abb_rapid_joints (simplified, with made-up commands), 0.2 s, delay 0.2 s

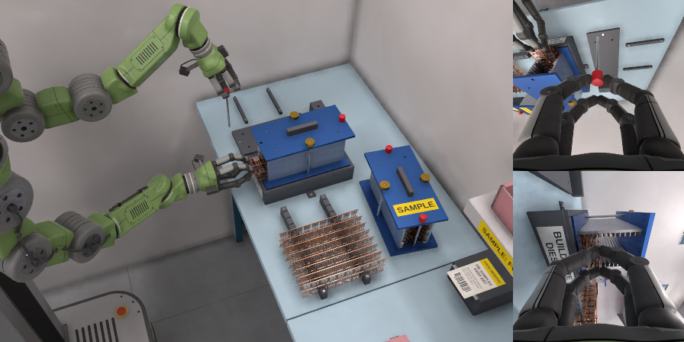R joints -39 -4 40 35 54 51 -73, 640 44 94, 100 -2 2, -2 -2 100, 0, tips 19 -4 144, 18 6 145, -18 7 145, -18 -3 145. L joints 4 9 67 49 142 126 35, 654 212 250, 41 -7 -91, 17 99 0, 12, tips 18 12 146, 18 -16 146, -18 -6 146, -18 4 146. Torso joints 780. Base. Camera 354 -950 1278, 20 62 -76, 94 -33 -3
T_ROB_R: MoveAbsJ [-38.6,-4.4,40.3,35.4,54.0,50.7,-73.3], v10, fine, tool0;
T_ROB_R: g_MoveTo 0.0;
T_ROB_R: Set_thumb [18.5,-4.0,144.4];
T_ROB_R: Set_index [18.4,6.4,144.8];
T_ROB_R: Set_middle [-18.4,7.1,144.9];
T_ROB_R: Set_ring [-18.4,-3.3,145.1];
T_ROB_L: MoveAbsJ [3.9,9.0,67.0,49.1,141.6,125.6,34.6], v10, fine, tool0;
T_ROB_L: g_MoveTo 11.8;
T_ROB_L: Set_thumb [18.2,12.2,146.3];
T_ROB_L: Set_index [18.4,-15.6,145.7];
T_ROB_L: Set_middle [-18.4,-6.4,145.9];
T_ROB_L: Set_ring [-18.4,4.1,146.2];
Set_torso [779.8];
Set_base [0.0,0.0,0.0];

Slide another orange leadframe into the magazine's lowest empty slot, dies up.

T_ROB_R: MoveAbsJ [-36.4,0.3,37.8,32.8,53.5,47.7,-71.2], v100, fine, tool0;
T_ROB_R: Set_thumb [18.5,20.6,127.6];
T_ROB_R: Set_index [18.4,-32.3,114.7];
T_ROB_R: Set_middle [-18.4,-32.1,115.1];
T_ROB_R: Set_ring [-18.4,35.3,114.0];
T_ROB_L: MoveAbsJ [3.9,8.9,67.1,49.1,141.6,125.7,34.5], v10, fine, tool0;
T_ROB_L: g_MoveTo 0.0;
T_ROB_L: Set_thumb [18.1,-0.8,140.3];
T_ROB_L: Set_index [16.4,3.4,137.7];
T_ROB_L: Set_middle [-18.4,12.0,136.5];
T_ROB_L: Set_ring [-18.4,-15.2,135.6];
Set_base [0.1,0.0,0.0];
